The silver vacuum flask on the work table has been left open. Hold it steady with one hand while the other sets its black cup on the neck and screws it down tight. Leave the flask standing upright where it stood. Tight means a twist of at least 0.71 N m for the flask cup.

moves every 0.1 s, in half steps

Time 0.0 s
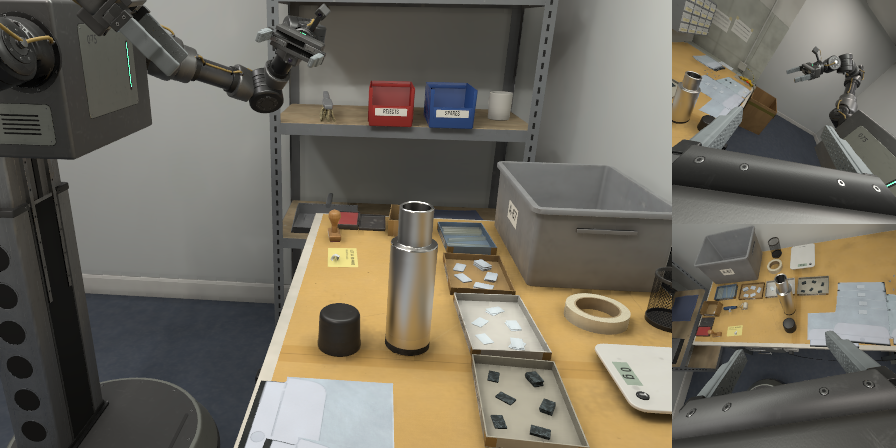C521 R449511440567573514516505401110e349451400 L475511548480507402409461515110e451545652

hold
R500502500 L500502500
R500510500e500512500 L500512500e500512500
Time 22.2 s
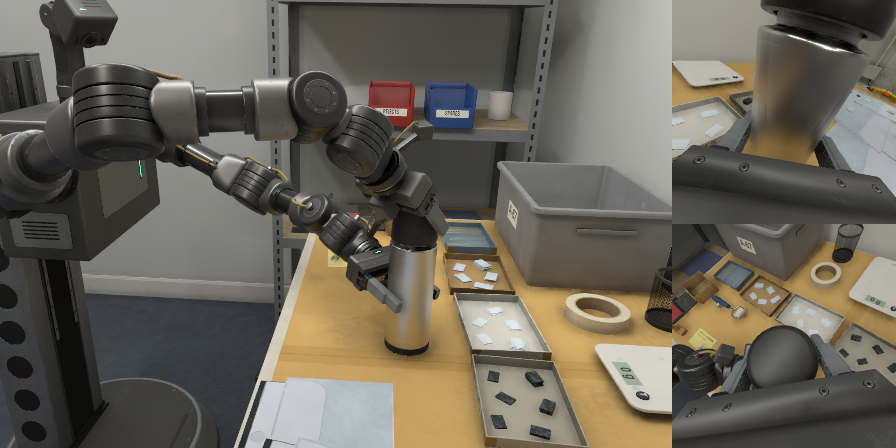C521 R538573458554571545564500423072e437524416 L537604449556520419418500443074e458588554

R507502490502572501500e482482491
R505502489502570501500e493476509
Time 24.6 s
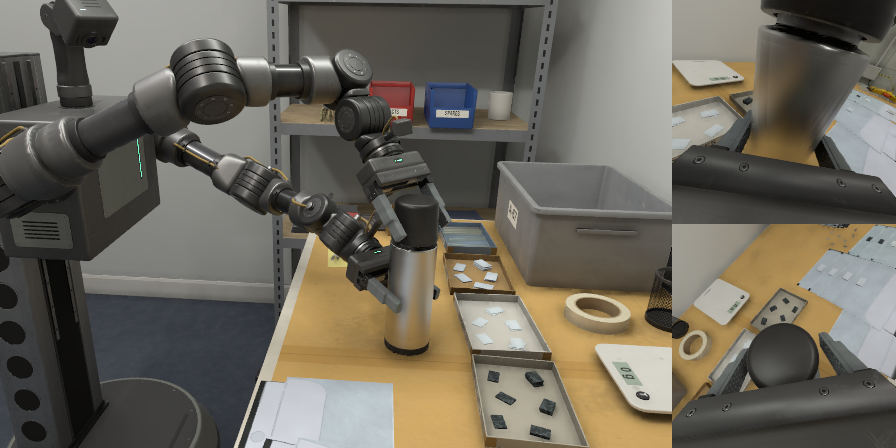C521 R538574450545571445423499437093e453519464 L537604449556521419418500443074e457588553

R507500504500460500500
R508500509502432501500
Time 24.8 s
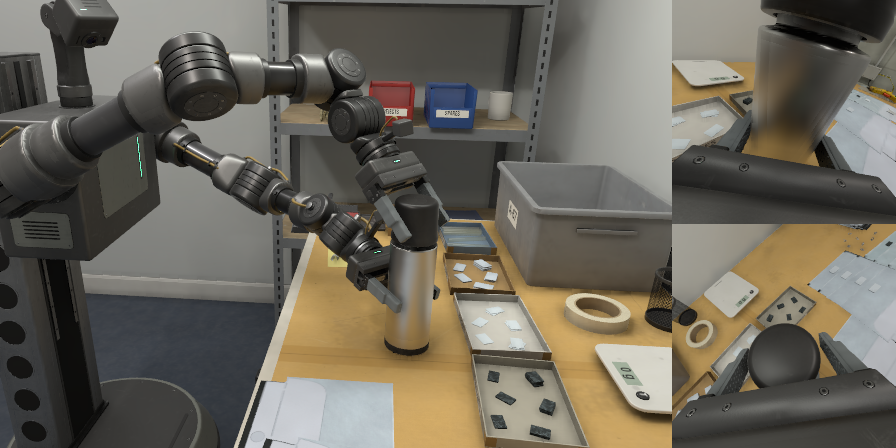C521 R539574451553571453434499425093e451517457 L537604449556521419418500443074e457588553

R509500513502410501500
R506498516502398499500
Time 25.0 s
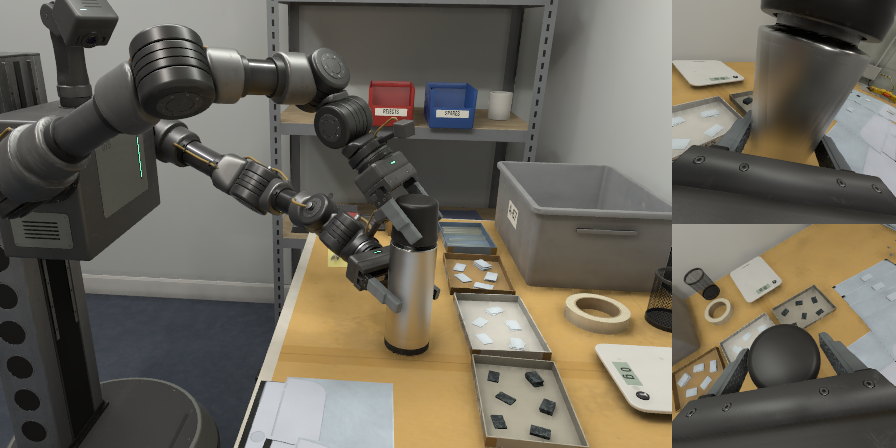C521 R539574452562571467453499412093e446514443 L537604449556521419418500443074e457588553

R503500518502394499500e434512352
R500498521502394501500
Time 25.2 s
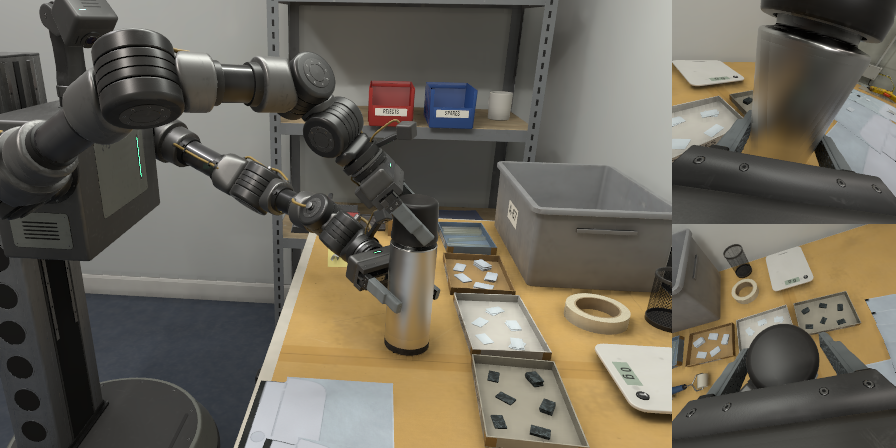C521 R540574453570571491487500401093e440515428 L537604449556521420418500443074e458588553

R498498522500392500500
R496498520501392498500
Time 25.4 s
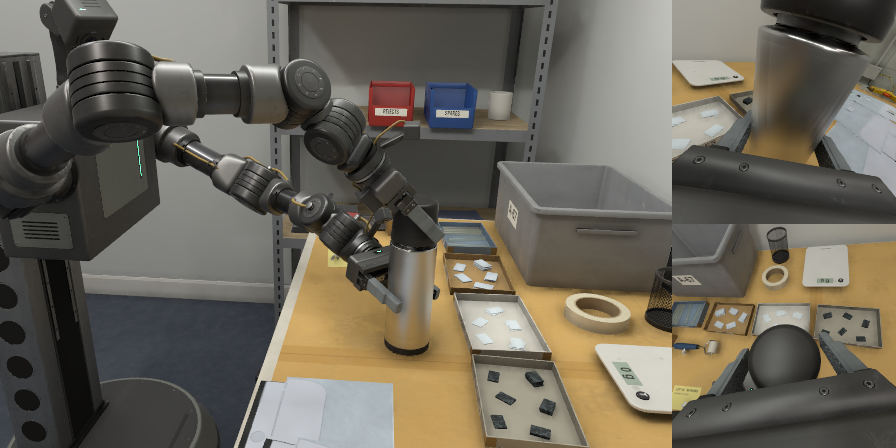C521 R539573456567571522532499405093e436518419 L537604449556521420418500443074e458588553

R493500517502392499500
R490500514502394501500
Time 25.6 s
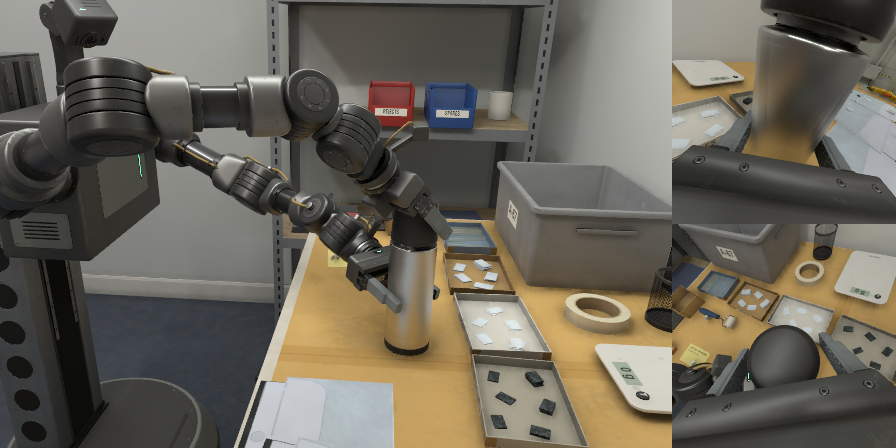C521 R538574458555571544563500422093e435522415 L537604449556521420418500443074e458588553

R488500513502398501500
R488500511501412498500
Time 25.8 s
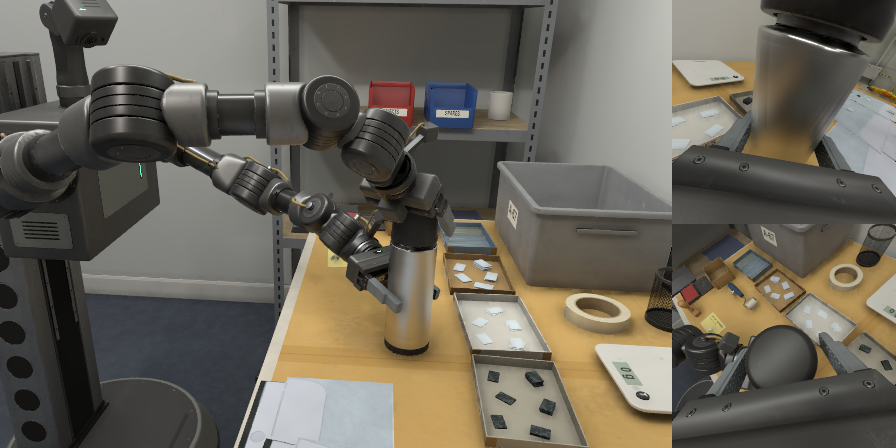C521 R537573459536571560586500448093e440525420 L537604449556521420418500443074e458588553

R489500509501432498464
R491500504500460500500
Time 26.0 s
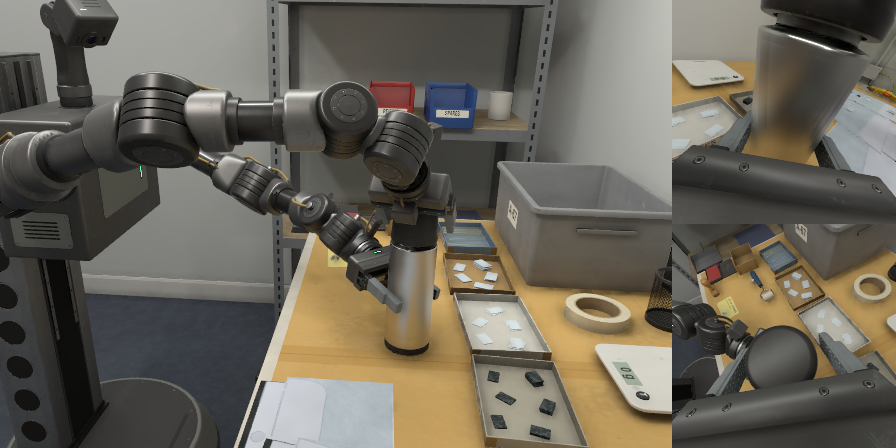C521 R536574459526571566593499464093e446528427 L537604449556521419418500443074e457588553

hold
hold
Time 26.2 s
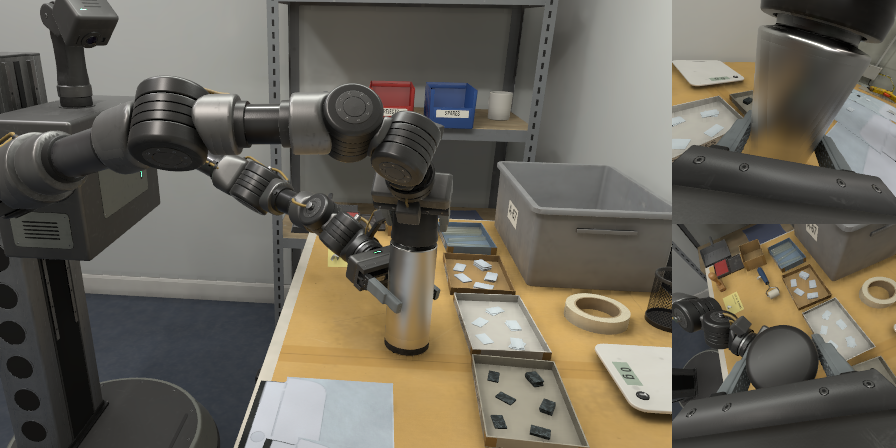C521 R536574459521571567596500471073e448530430 L537604449556521419418500443074e457588553

hold
hold
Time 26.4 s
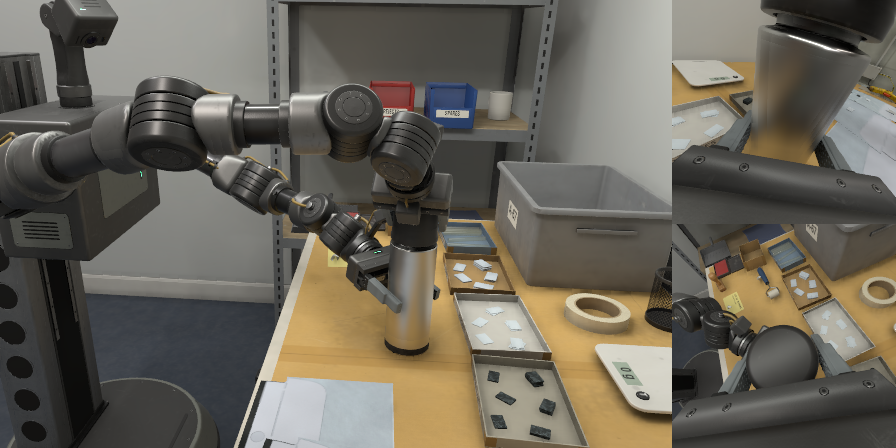C521 R536574459521571567596500470073e448530430 L537604449555521419418500443074e457588553

hold
R502500501502512501500
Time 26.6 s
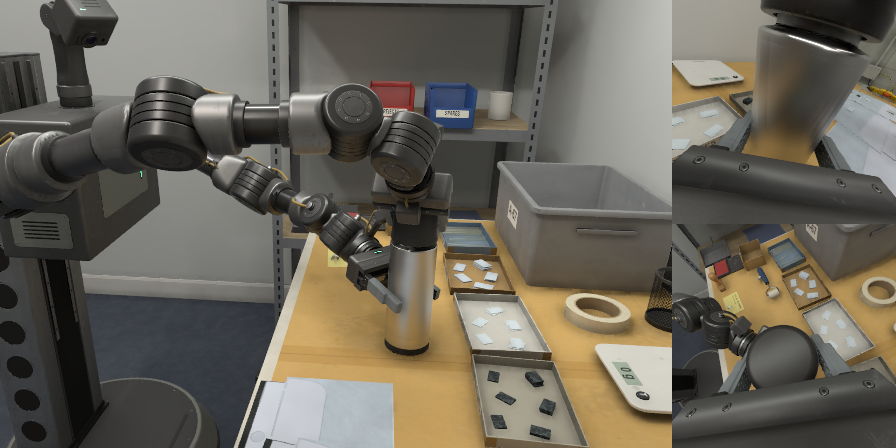C521 R536574459521571567595500470073e448529429 L537604449555521419418500443074e457588553

R504500499502528501500
R509500496502550501500
